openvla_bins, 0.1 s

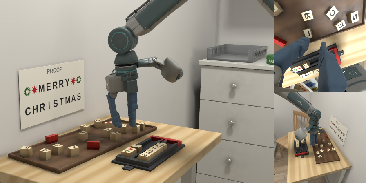R -21 93 1210, 8 97 21, 93 -15 34, 30. Camera 394, 1 -98 -20

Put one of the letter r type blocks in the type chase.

114 127 140 129 101 123 86
